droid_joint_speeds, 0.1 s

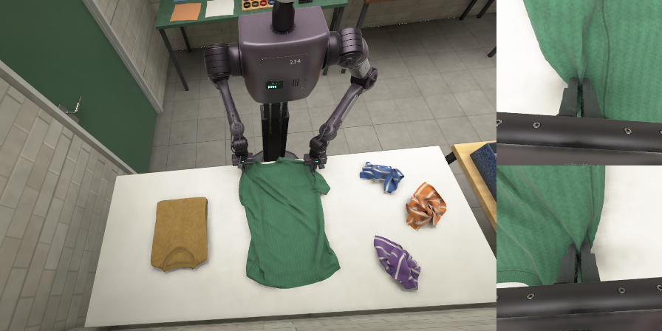R joints -46 10 -10 111 7 -51 9, 223 -200 844, 22 0 -97, -1 -100 0, 5. L joints -25 36 -37 104 -4 -56 53, 243 176 820, 18 0 -98, -1 -100 0, 4. Torso joints 942. Base. Camera 790 -112 2014, -45 -5 -89, 6 99 -9

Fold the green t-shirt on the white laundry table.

[-0.37, 0.09, 0.18, 0.52, -0.07, 0.09, 0.07, 0.97, 0.07, -0.04, -0.24, 0.10, 0.27, -0.14, -0.09, 0.98, 0.001, 0.000, 0.000, 0.00]
